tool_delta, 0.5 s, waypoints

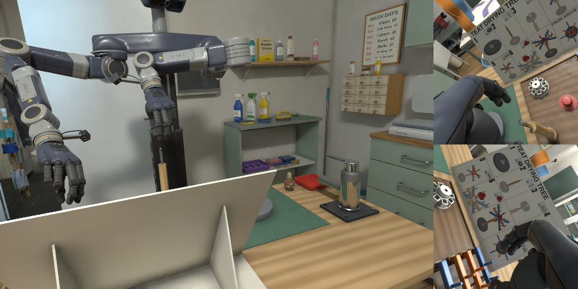R -364 238 541, 3 94 -35, 82 -22 -53, 46, tips 15 17 124, 24 77 125, 6 77 125, -10 40 66, -21 39 60. L -182 134 737, 0 100 1, -51 -1 86, 61, tips 15 -8 124, 24 -82 125, 6 -86 125, -10 -40 66, -22 -39 60. Base. Camera 402, -1 23 97, 100 5 0

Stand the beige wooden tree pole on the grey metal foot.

R500500500500500500501t500500500i500500500m500500500r500500500l500500500 L500501522500500500480t500490500i500509500m500511500r500501500l500500500 B500500500
